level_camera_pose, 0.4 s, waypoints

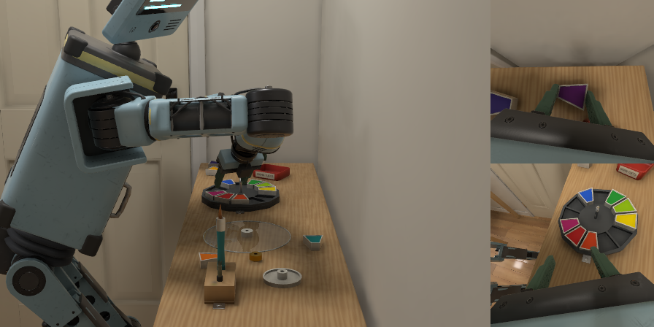R -39 523 1781, -26 77 58, 91 -1 42, 68. L 36 578 2274, 13 85 51, 96 1 -26, 51. Base. Camera 621, 0 26 97, 100 0 0
R490631695474577558591499542068 L509645819513585551596501474051 B500500500

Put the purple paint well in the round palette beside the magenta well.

R490631695473577558591499542068 L512630804537585538572500430039
